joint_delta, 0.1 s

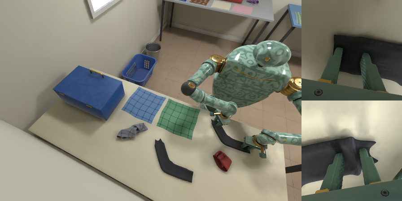R joints 105 24 -106 124 -127 92 -55, 386 -67 14, 1 0 -100, -78 -62 0, 27. L joints 91 39 -88 110 112 -106 107, 483 151 14, 0 0 -100, 4 -100 0, 31. Torso joints 203. Base. Camera 1001 -334 960, -51 -23 -83, -43 90 1

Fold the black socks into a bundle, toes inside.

R497499498493499497496497 L499494497493502499500497 B500500500
